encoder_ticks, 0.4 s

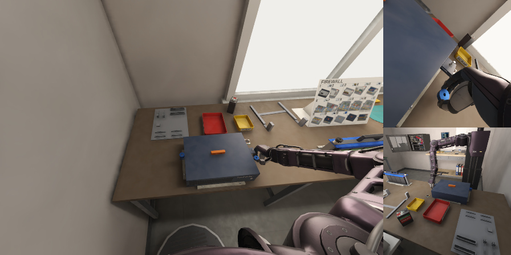R joints 69 80 -119 95 12 -18 88, 400 -431 30, 0 0 -100, 99 -12 0, 18, tips 12 22 104, 20 53 106, 5 52 105, -8 35 48, -18 34 43. Torso joints 761. Base. Head -12 48. Camera 127 -20 661, 66 -14 -74, -21 -98 0
2833,2960,689,3126,2185,1848,3054,18,12,22,104,20,53,106,5,52,105,-8,35,48,-18,34,43,761,0,0,2048,1911,2593

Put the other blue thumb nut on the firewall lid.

2998,3041,637,3215,2449,1791,2763,3,14,36,100,18,43,103,5,48,103,-8,36,47,-18,34,43,761,0,0,2048,1911,2594
